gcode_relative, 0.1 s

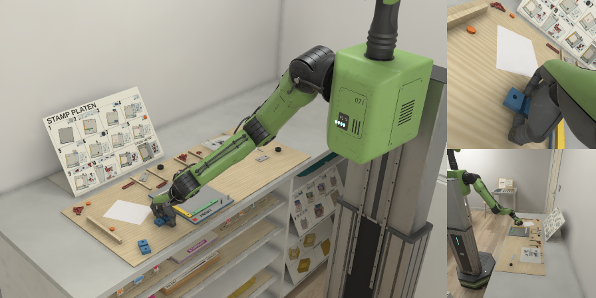R 307 -543 2, 0 0 -100, 8 -100 0, 20, tips 17 22 106, 17 71 107, 7 43 74, -10 41 66. Base. Camera 1073 638 1067, -57 -66 -49, -76 65 2

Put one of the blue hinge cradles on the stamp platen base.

G91 G1 X0.0 Y0.0 Z0.0 A0.0 B0.0 C0.0 S14.1
M100 (thumb) 0.0 2.6 0.0
M100 (index) 0.0 -2.6 -0.1
